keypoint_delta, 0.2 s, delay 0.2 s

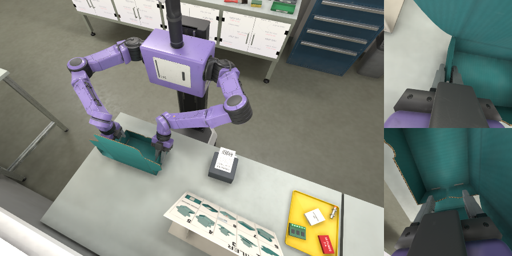R -398 873 445, 0 100 -1, -35 -1 -94, 70. L -183 908 362, -21 81 -54, -93 -1 36, 18. Base. Camera 958, -2 86 51, 100 2 0

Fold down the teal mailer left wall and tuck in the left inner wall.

R500508500502499505499500497 L500503498510501497496500503 B500500500
